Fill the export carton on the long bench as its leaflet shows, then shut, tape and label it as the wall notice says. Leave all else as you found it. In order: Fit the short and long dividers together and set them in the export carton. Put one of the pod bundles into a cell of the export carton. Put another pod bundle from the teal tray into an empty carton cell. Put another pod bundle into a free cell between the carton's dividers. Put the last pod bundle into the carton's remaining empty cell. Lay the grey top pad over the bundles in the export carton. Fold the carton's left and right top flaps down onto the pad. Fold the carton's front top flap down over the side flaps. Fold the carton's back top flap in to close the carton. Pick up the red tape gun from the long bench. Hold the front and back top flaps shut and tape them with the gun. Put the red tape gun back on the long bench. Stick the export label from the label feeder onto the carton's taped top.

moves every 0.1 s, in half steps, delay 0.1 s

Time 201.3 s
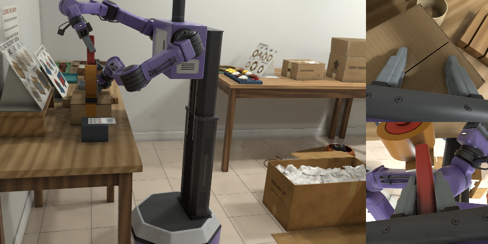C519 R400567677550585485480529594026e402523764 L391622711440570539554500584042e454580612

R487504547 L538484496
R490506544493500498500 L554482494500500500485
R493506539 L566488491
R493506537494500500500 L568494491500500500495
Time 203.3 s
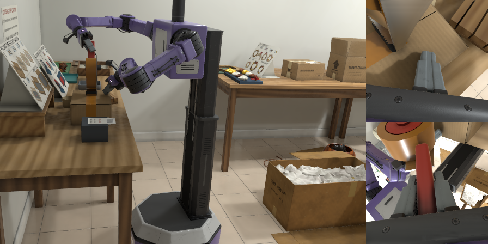C519 R387578739559560447486573567026e421542817 L407622710439569539554500584000e458581606

R478532599481500497500
R477532597483500496500
R477532595483500496500
R476532593485500498500
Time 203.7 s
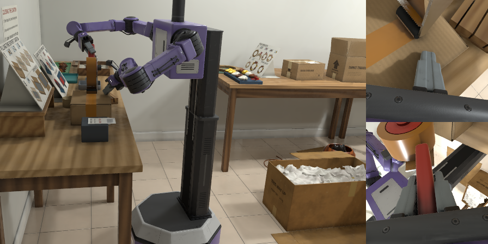C519 R384582753561552440487581558026e425545821 L407622710439569539554500584000e458581606

R479532586485500498500
R479528580487500497500
R482526568489502499500
R483524562491502498500
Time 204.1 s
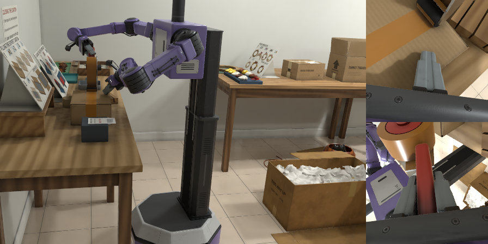C519 R381587766562544435489587549026e426546822 L407622710439569539554500584000e458581606

R485524555492500500500
R484524551494500500500
R487526538494500500500
R491524523489500497500
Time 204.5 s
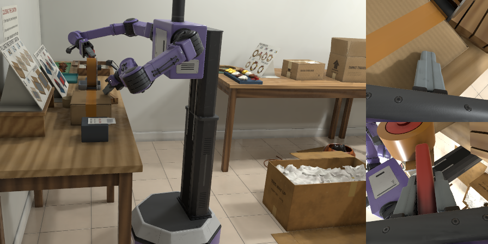C519 R379591775562542433490588546026e425547821 L407622710439569539554500584000e458581607

R496530509489500497500
R498530499489500499500
R501534489491500498500
R501532481
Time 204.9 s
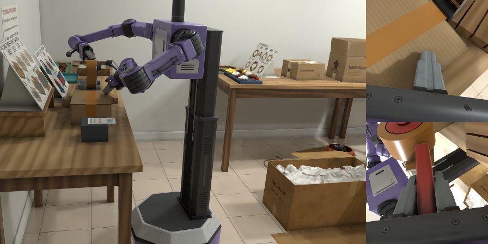C519 R378597776562538431491590542026e423548820 L407622710439569539554500584000e458581607

R503536481
R504538483
R504542484
R503540487
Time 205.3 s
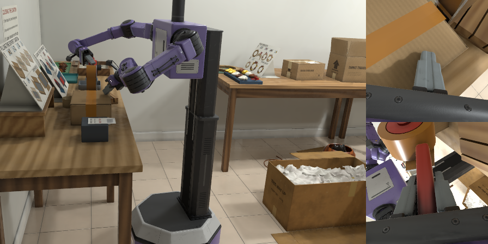C519 R379603775562540432491589544026e422550818 L407622710439569539554500584000e458581607

R503528487
R501514489489500499500
R501500489
hold
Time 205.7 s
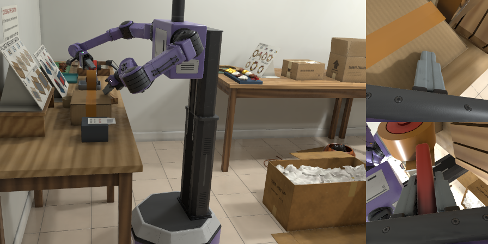C519 R379607774562540433490589544026e421551817 L407622710439569539554500584000e458581607

hold
R500478500496500499500 L502494493
R498460509502498501500 L506472490499500496510
R497438513511498503500 L506450476499502496508
R499422513520498505500 L509432461500506500518e516464457
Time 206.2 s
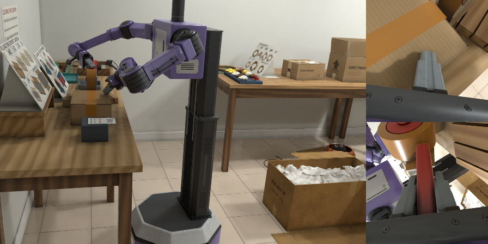C519 R378604775562541434490589545026e422549818 L407620709440570539554500584010e457578605

R504402499529498507500 L508438428500512502500e549462426
R504390484535500508500 L509450397502516501520e583460403
R501392473543506508500 L504460371503520503500e612452389
R495406470548514509500 L503466359503522503515e628444393
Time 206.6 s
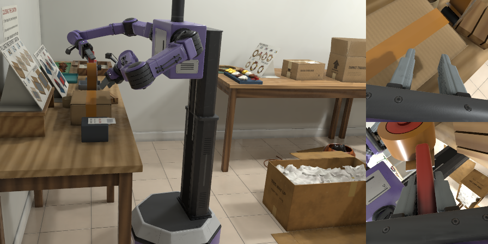C519 R378590775561555443485578561026e427544822 L408611698443570543559500580043e468572592

R489428472550524508500 L503468357503524503500e637438405
R484446477550532508500 L503468359503524503512e634436427
R480458478550538510500 L502464361505524503500e634438441
R478462479549542512500 L502464361505522505505
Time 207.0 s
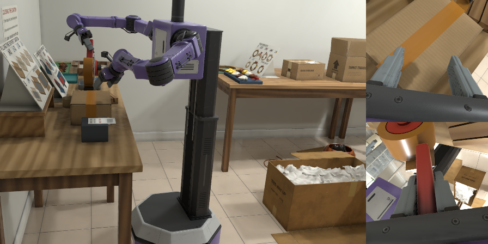C519 R376578771551574456491556583026e428541823 L409606675448568551570500572070e490562578

R478462477547544513500 L500464362505522505500
R478460477545544515500 L501466368505520505500
R478460477543546516500 L500472388505518505500
R476462479542546518500 L503478415505514505500
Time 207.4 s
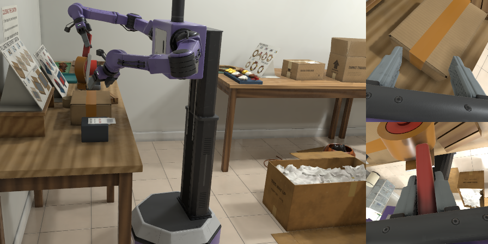C519 R373573767535588469510530595026e427538822 L409600653453566558577500563075e506555575

R477462481540548521500 L501486448503510503500
R477460481539548523500e486482485 L502492475
R477460481535548524500
R479462483531544523500
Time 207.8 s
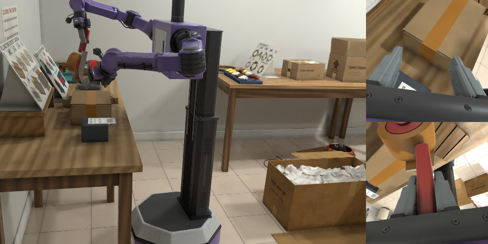C519 R369567764517597485533509594026e425534819 L409598644454564562581500559075e510554574

R482470486523536519500
R487476489517528516500
R494484493
R497490497506508507500
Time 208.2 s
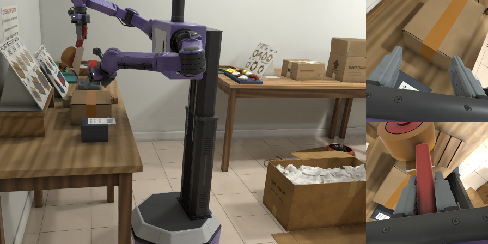C519 R366562762505600496551501586026e424532817 L409598644455564562581500559075e510554574

hold
hold
hold
hold
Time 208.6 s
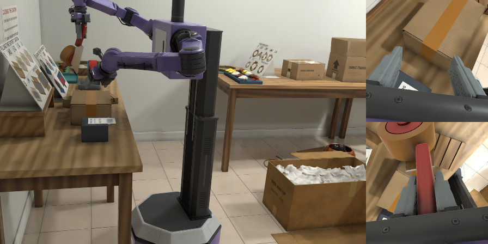C519 R366562762504600497553500585026e423531817 L409598644455564562581500559075e510554574

hold
L502500500
L502502500
R502498500501500504500
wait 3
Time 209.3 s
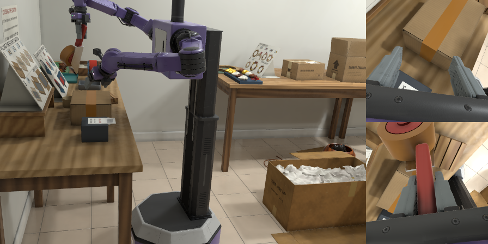C519 R366562762503600498553500585026e424532817 L409598644455564562581500559075e510554574

R500496500
B500500501
B497500506
B492500516
B486500528
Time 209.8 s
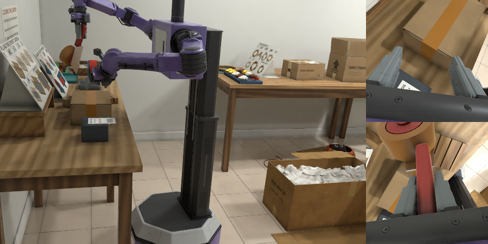C519 R365562759503600498551500586026e422532816 L412598643453564561579500561075e514554575

R505494497 L507498496 B481499538
B475499547
B471499555
R504496499 B467499561
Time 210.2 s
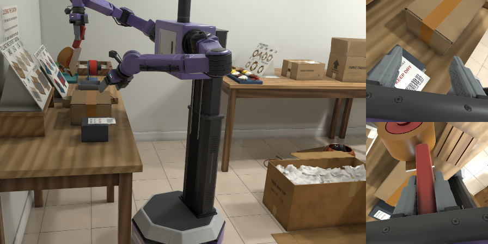C519 R370562739503600498536500593026e417531806 L435598632444564552568500573075e543554581

L504498501500498500500 B464498570
R502496500 B462498577
B461498580
B461498580
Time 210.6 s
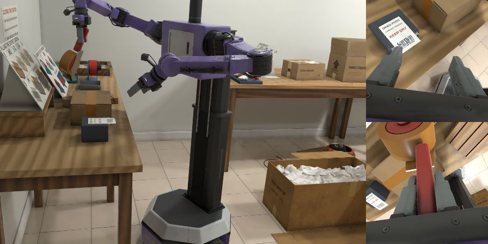C519 R380562718504600499517500598026e412531791 L465598625435564540552500585075e584554599

B461498580
B463498578
B465498574
B469498567
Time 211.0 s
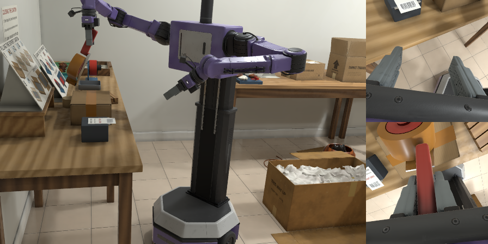C519 R395562697504600500495500600026e411531775 L499598625427564525532500595075e621554625

B473498559
B477499548
B482499537
R497498503 L496500501 B488499526
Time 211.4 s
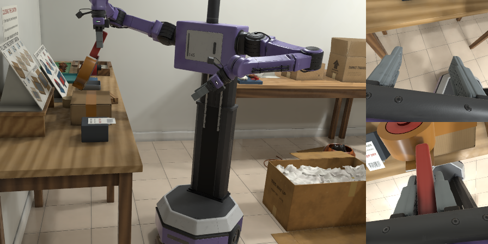C519 R408562685504600500481500598026e412531764 L521598629424564514518500598075e641554646

B494500515
R496500501 L496500499500502500500 B501500507
B511500506
B523500511
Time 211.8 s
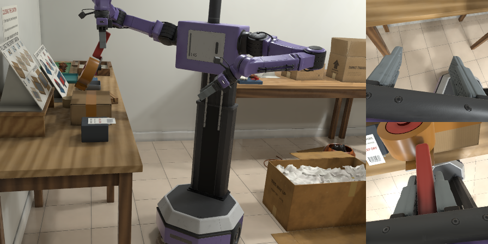C519 R409562683504600500479501598026e412532762 L523598629424564513517500599075e643554648

B535500517
L498504492 B546501523
B555501526
B561502527
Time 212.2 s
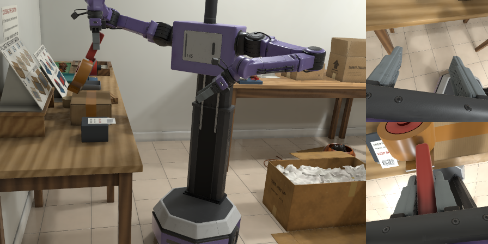C519 R403562657504600501474500596026e403532741 L519598609424564509512500599075e640554637

R501496496 B566502527
B570502528
B572502526
B571502526
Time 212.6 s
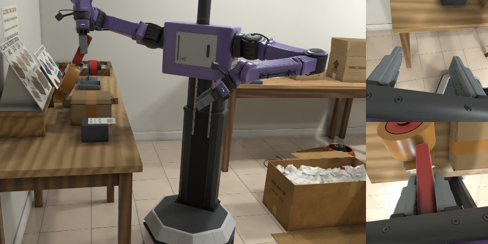C519 R398562626504600501468500595026e392531705 L517598585423564504505500600075e635554619

B567502525
B562502523
B555502520
B547502516
